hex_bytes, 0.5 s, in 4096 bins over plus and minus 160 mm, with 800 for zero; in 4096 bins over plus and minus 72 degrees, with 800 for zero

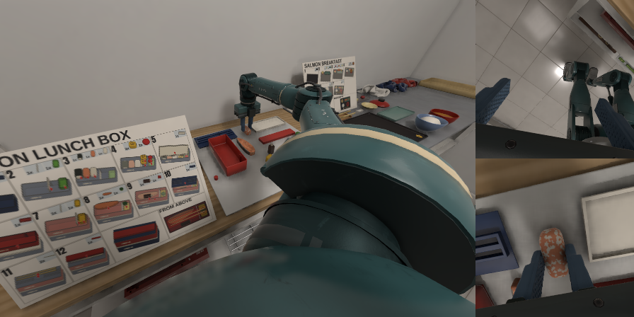R 42 404 671, -1 100 0, 88 1 47, 28. L -393 221 -202, 0 100 0, 60 0 80, 110. Base. Head -53 42. Camera 444, 0 67 74, 100 0 0

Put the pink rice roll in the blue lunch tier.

81F5295238067FF63EC12800800800800800800000800800800800800
